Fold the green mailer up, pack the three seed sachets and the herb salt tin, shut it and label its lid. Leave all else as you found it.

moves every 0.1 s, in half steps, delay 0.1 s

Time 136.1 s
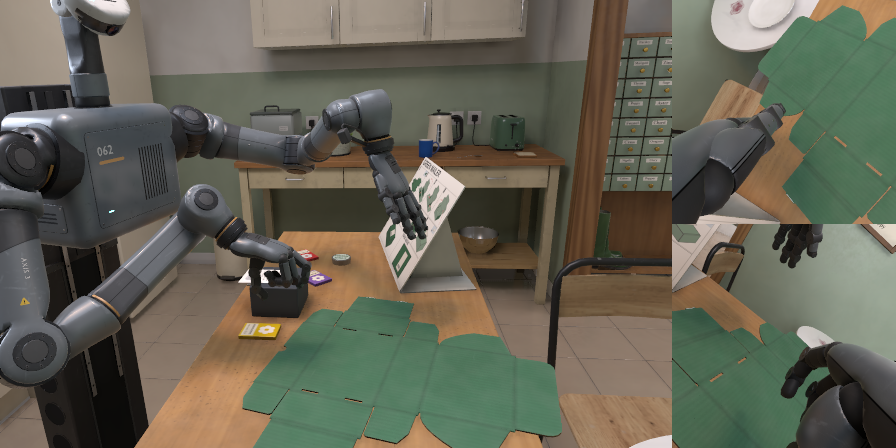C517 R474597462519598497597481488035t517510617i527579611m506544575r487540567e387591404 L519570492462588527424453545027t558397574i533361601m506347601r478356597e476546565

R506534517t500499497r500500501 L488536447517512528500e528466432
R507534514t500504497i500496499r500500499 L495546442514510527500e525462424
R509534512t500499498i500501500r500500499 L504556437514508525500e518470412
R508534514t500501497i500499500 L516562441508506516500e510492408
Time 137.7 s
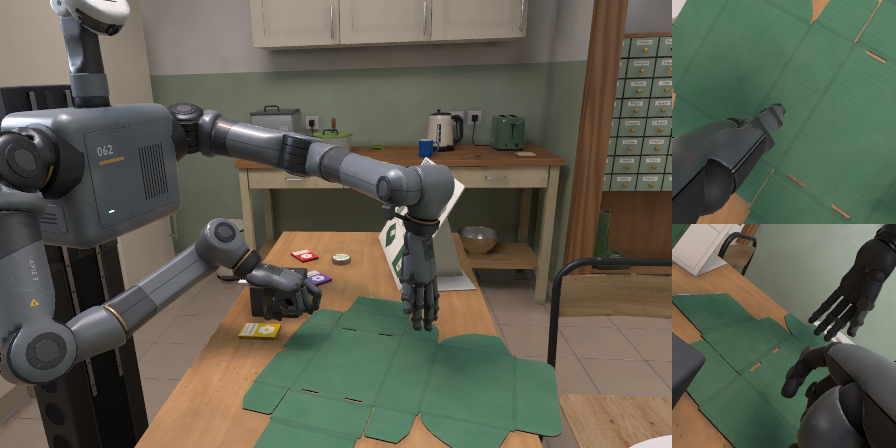C517 R478615471519598498597481488031t517514609i527579610m506544575r487540567e386594408 L524597465442567547448426543027t558397574i533361601m506347601r478356597e481540522

R501526504500502500500e500498500 L497546497
R501526504 L498538501
R500524504 L500528500
R499520503 L497520503
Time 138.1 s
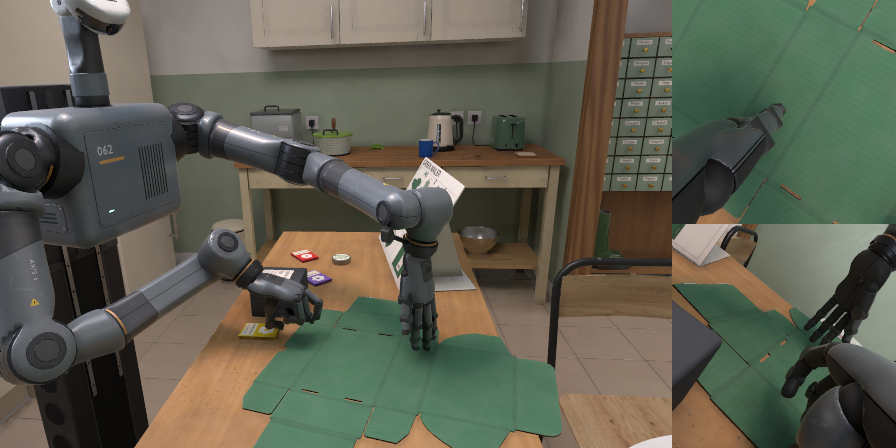C517 R478621471519598497597481487031t517514609i527579610m506544575r487540567e386594409 L523607465443567547449426543027t558397574i533361601m506347601r478356597e479544519

R503518501 L494524507
R504516500 L492528507m500499498
R504516499 L491532510
R506518498 L490536512m500499498
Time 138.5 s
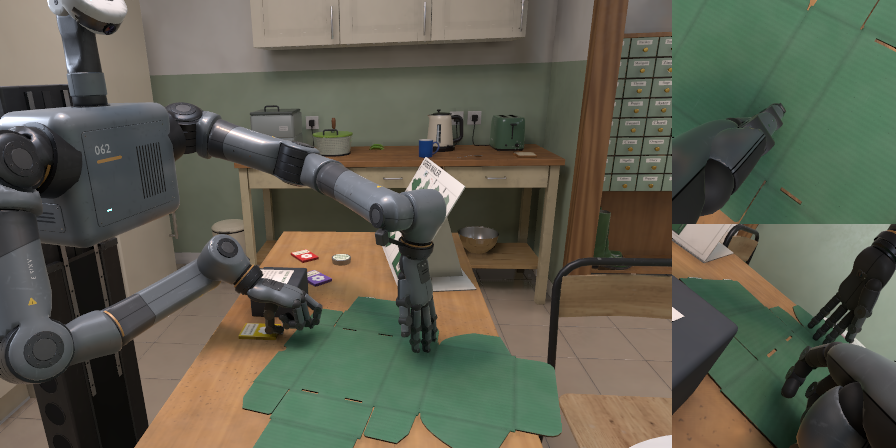C517 R478624472519598497597480487030t517514608i527579610m506544575r487540567e385594409 L523608465446571546445429545026t558397574i533361601m506348602r478356597e479546522

R506520498 L490538512m500499500
Rt501498502 L492536512m500499499
Lm500500501
R507518495t501497502 Lm500500499
